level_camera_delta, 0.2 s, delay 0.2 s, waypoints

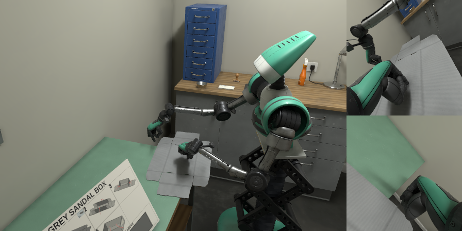R -96 901 1550, 8 100 -1, -100 8 0, 0, tips 21 44 81, 17 48 125, 6 43 74, -10 40 66, -22 39 60. L 99 911 1377, -8 97 23, 24 25 -94, 0, tips 21 -44 80, 18 -46 124, 7 -43 75, -10 -41 67, -22 -39 60. Base. Camera 926, 1 43 90, 100 -2 0

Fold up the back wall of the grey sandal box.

R510538502500499478500t500500500i500500500m500500500r500500500l500500500 L500514498498500499500t501500500i499494502m500500500r500500501l500500500 B500499500
